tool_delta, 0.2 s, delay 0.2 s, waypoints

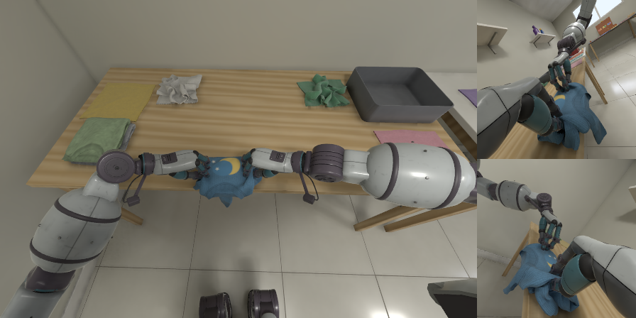R 37 550 301, -41 90 17, -83 -44 33, 1, tips 20 43 154, 34 63 155, 7 66 156. L -123 551 293, 40 90 16, -84 43 -34, 0, tips 20 -46 154, 29 -66 156, 6 -65 155. Base. Head -5 57. Camera 1385, 0 84 54, 100 0 0

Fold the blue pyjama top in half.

R488504502500500500499t504530488i495481491m500488494 L488495502501500501500t505468487i500524490m501511494 B500500500 E501500
